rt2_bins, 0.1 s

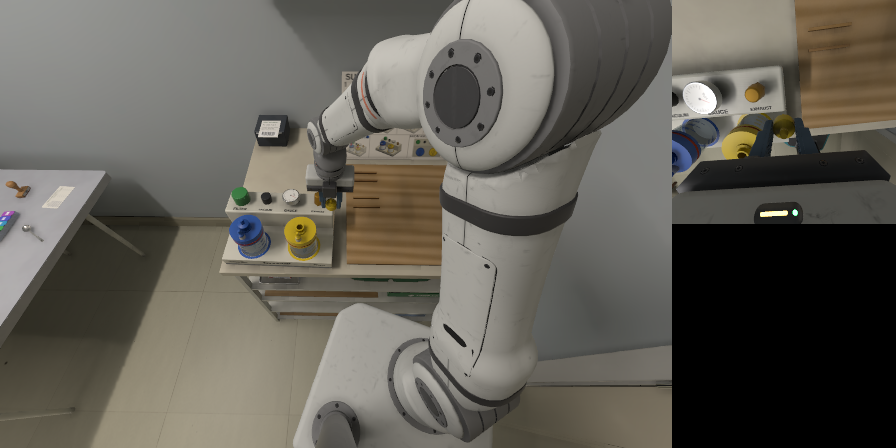R 375 329 171, 0 -1 -100, 30 -95 1, 30. Base. Head 20 57. Camera -11 174 717, 51 19 -84, 35 -94 0

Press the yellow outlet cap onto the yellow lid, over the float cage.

0 115 137 133 128 128 128 254 128 128 128 128 128
